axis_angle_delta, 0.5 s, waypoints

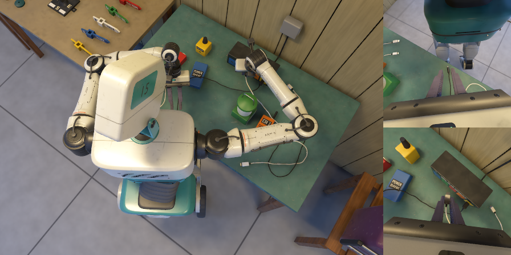R 461 -384 892, 34 1 -94, 0 -100 0, 16. L 273 -75 913, -47 -4 -88, -9 100 1, 25. Base. Camera -240 -193 2095, 33 4 -94, 4 -100 -3

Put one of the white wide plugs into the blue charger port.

right position: 4.3 7.8 -4.2; rotation: 0.00 0.00 -1.00 29.0; gripper: 0.0
left position: 0.0 0.0 -0.1; rotation: -0.37 -0.48 0.80 0.2
